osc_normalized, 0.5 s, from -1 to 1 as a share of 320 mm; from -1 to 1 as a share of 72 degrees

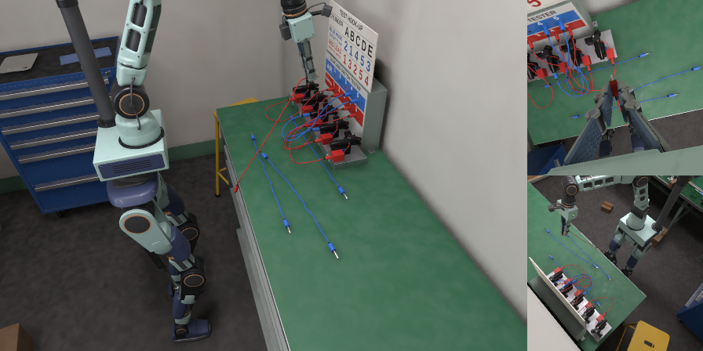R 571 -131 1252, 24 0 -97, 0 -100 0, 11. Base. Camera 203 -1167 1772, 15 75 -64, 97 -24 -6

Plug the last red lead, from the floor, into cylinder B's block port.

[0.130, -0.008, 0.108, 0.000, 0.000, 0.000, 1.00, 0.000, 0.000, 0.000]
